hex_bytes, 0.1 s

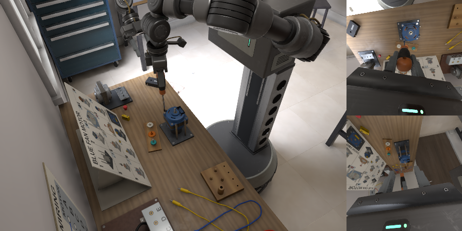R -148 617 935, 36 73 -58, 85 0 53, 51. L -74 615 744, 0 100 0, 12 0 -99, 32. Base. Camera 895, -4 74 68, 100 5 0

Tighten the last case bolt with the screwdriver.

800800800800800800883802805817800800800FF7800800800
